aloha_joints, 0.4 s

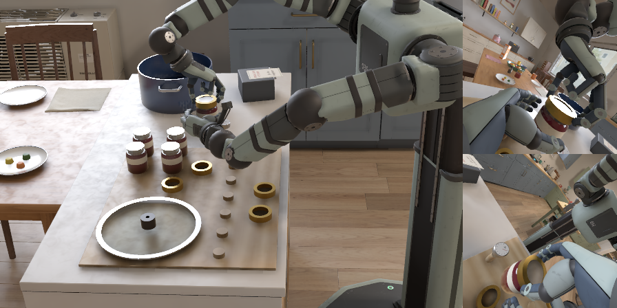R joints 118 12 2 61 -46 -96 -128, 497 -241 1019, -1 1 -100, -98 20 1, 50, tips 12 9 104, 20 71 105, 7 72 105, -8 36 47. L joints 84 -6 37 55 -47 -10 16, 506 -219 985, -49 -86 -14, -87 49 0, 71, tips 12 2 104, 17 -80 105, 3 -81 105, -11 -81 103. Torso joints 772. Base. Camera 847 1395 1792, -21 -84 -49, -96 27 -5
[1.461, -0.102, 0.645, 0.957, -0.814, -0.179, 0.271, 0.88, 0.012, 0.002, 0.104, 0.017, -0.080, 0.105, 0.003, -0.081, 0.105, -0.011, -0.081, 0.103, 2.059, 0.212, 0.033, 1.060, -0.808, -1.677, -2.242, 0.62, 0.012, 0.009, 0.104, 0.020, 0.071, 0.105, 0.007, 0.072, 0.105, -0.008, 0.036, 0.047, 0.772, 0.000, 0.000, 0.000]

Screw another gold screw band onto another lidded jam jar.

[1.455, -0.137, 0.649, 0.961, -0.791, -0.142, 0.260, 0.88, 0.012, 0.002, 0.104, 0.017, -0.080, 0.105, 0.003, -0.082, 0.106, -0.011, -0.081, 0.103, 2.046, 0.147, -0.022, 1.031, -0.910, -1.716, -2.318, 0.43, 0.015, 0.049, 0.092, 0.018, 0.050, 0.102, 0.006, 0.051, 0.099, -0.008, 0.037, 0.047, 0.772, 0.000, 0.000, 0.000]
